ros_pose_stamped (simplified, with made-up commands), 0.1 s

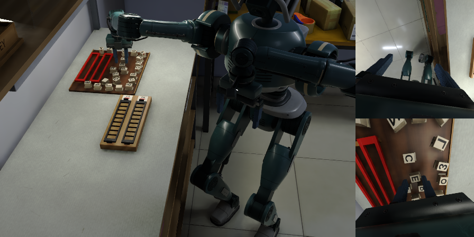R 140 -636 875, 0 -1 -100, -58 81 -1, 35. L 398 121 1069, 0 0 -100, 0 -100 0, 110. Base. Camera 1226 565 1790, -61 -49 -62, -62 78 -1
right_pose: {position: {x: 0.1404, y: -0.6356, z: 0.8750}, orientation: {x: -0.306, y: 0.952, z: -0.005, w: 0.000}}
right_gripper: {position: 0.0355}
left_pose: {position: {x: 0.3983, y: 0.1214, z: 1.0691}, orientation: {x: 1.000, y: 0.001, z: 0.000, w: 0.000}}
left_gripper: {position: 0.1100}
base: {forward: 0.0000, left: 0.0000, turn_left: 0.000}

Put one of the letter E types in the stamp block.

right_pose: {position: {x: 0.1397, y: -0.6350, z: 0.8620}, orientation: {x: -0.306, y: 0.952, z: -0.005, w: 0.000}}
left_pose: {position: {x: 0.3984, y: 0.1214, z: 1.0690}, orientation: {x: 1.000, y: 0.001, z: 0.000, w: 0.000}}
base: {forward: 0.0001, left: -0.0002, turn_left: 0.000}
